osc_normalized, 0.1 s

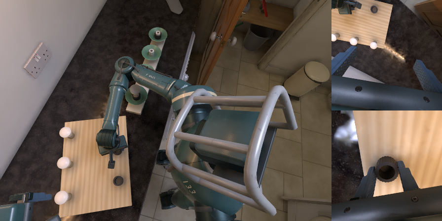R 375 -131 30, 1 2 -100, 97 23 1, 40. L 447 102 476, 0 0 -100, 0 100 0, 110. Base. Camera 227 49 903, -11 -38 -92, -99 12 7

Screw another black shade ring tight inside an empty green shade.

[-0.001, -0.003, 0.034, 0.000, 0.000, 0.000, 0.34, 0.000, 0.000, 0.000, 0.000, 0.000, 0.000, -1.00, 0.000, 0.000, 0.000]
